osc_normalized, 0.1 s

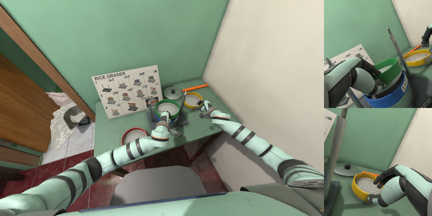R 517 -296 106, 47 31 -83, 87 -33 36, 26, tips 12 20 104, 18 59 106, 3 58 105. L 433 -86 131, 42 -35 -84, -90 -7 -42, 0, tips 13 -31 104, 18 -45 105, 3 -43 104. Base. Head -5 49. Camera 94 -9 671, 61 -6 -79, -9 -100 0

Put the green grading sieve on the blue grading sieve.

[0.000, 0.000, 0.000, 0.000, 0.000, 0.000, 0.36, 0.000, 0.000, 0.000, 0.000, 0.000, 0.000, 0.000, 0.000, 0.000, 0.003, 0.003, -0.019, -0.003, -0.032, -0.001, 0.99, 0.000, 0.000, 0.000, 0.000, 0.000, 0.000, 0.000, 0.000, 0.000, 0.000, 0.000, 0.000, 0.000, 0.000]
